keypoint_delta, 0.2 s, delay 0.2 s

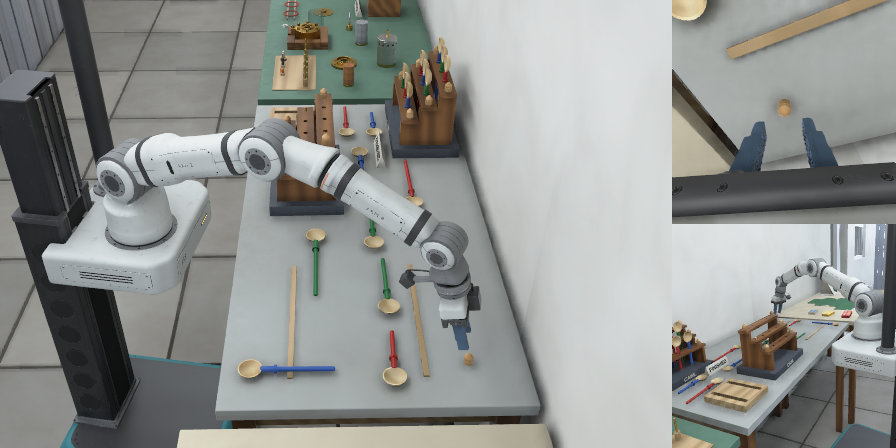R 253 1044 1019, 25 97 -6, 22 0 97, 38. Base. Camera 1969, 0 60 80, 100 0 0

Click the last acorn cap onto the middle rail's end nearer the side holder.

R502510500501500500501500500 B500500500
